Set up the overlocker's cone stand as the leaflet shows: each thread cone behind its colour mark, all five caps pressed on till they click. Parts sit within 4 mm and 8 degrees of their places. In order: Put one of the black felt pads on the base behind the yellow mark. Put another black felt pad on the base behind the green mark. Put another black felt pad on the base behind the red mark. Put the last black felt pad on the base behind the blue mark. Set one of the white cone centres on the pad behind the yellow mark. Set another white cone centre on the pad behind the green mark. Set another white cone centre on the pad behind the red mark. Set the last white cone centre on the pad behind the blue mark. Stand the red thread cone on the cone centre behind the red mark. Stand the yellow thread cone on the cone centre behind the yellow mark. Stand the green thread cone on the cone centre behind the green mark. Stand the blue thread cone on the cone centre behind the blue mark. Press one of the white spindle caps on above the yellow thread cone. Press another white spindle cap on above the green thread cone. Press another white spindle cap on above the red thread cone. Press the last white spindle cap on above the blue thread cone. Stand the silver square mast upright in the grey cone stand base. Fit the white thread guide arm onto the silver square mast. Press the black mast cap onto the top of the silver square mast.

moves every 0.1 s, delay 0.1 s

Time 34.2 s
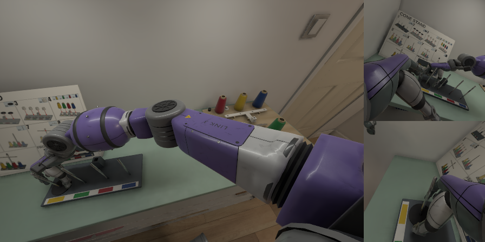C546 R393610284496595468401500512044t515506625i515587626m506544567r490541559e493553300 L384579234573550547554500416096t515512623i521394624m504394625r487393622e413544139 E471546

R500445500m500499505r500500504e501468510
R501445500e501465509
R502444500500498500500e501466507
R506449500500497500500r500500501e505471507
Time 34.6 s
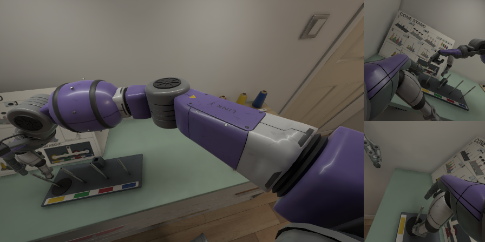C546 R393591284496595468401500512045t515505625i515588626m506543573r490540565e494540305 L384579234573550547554500416096t515512623i521394624m504394625r487393622e413544139 E471546

R524465504e522483518
R543483508e538498528
R554496511e549503531
R556503510499501499500e551502527
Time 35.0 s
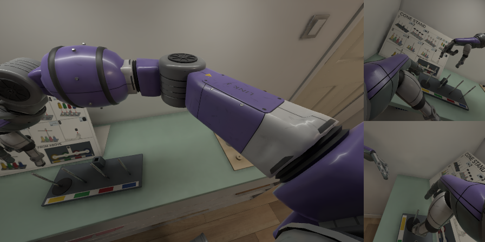C546 R403572285496595469400499510045t515506625i515588626m506543574r490540566e503533312 L384579234573550547554500416096t515512623i521394624m504394625r487393622e413544140 E471546

R554506509499501499500e552503522
R555508509499501499500e552504517
R555509510499501499500e553505513
R555509510500501499500e554505509
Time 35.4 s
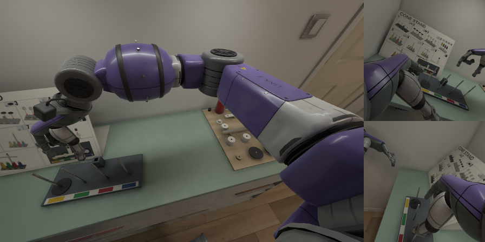C546 R424573289495595468401499511045t515506625i515588626m506543574r490540566e526533322 L384579234573550547554500416096t515512623i521394624m504394625r487393622e413544139 E471546

R554510509499502499500e555505505
R555509509
R554509509500501499500
R554509510500502499500
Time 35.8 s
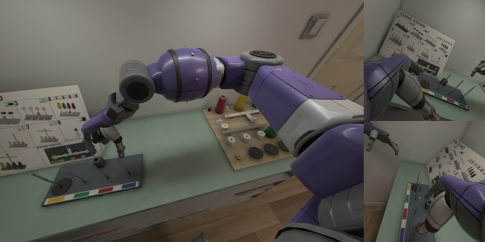C546 R451577293495595468401499515045t515506625i515588626m506543574r490540566e550535324 L384579234573550547554500416096t515512623i521394624m504394625r487393622e413544139 E471546

R554509510
R556509509499501499500e559499481
R555509509499501500500e558497475
R554509509500502500500e556497470
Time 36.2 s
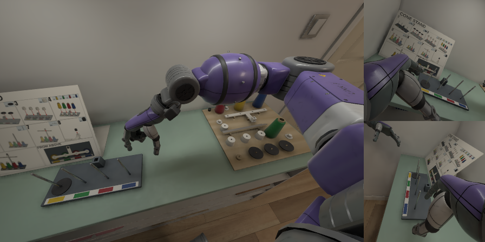C546 R474580297494595468401500517045t515506625i515588626m506543574r490540566e575536318 L384579234573550547554500416096t515512623i521394624m504394625r487393622e413544139 E471546

R555509510500502499500
R555509510
R553507509499501499500
R554508510499502499500
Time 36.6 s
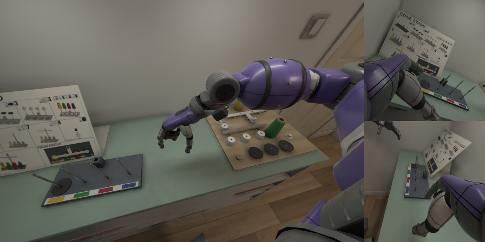C546 R497584301493595469402499520045t515506625i515588626m506543574r490540566e598535304 L384579234573550547554500416096t515512623i521394624m504394625r487393622e413544139 E471546

R554508510500502500500
R554508510500502500500
R554508510
R553508509500501499500e517492463
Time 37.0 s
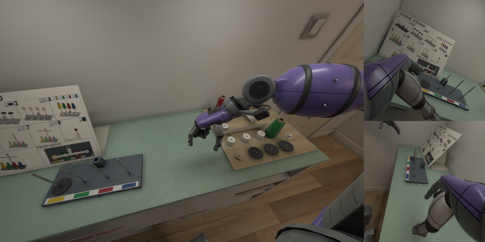C546 R521587306492595469403499523045t515506625i515588626m506543574r490540566e614530284 L384579234573550547554500416096t515512623i521394624m504394625r487393622e413544139 E471546

R554508509500502499500e514496464
R554508510
R554509510500501499500
R554510510499502499500
